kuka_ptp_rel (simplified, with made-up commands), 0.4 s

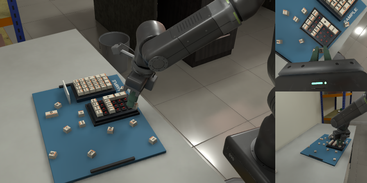R joints 19 22 103 -9 42 30, 446 -230 74, 19 -18 -97, -69 -72 0, 15. Torso joints 329. Base. Camera 697 492 685, -28 -75 -60, -94 35 -1

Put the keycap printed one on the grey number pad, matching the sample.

PTP_REL {A1 6.11, A2 3.42, A3 -8.10, A4 15.11, A5 4.89, A6 -50.38}
GRIP(12.7)
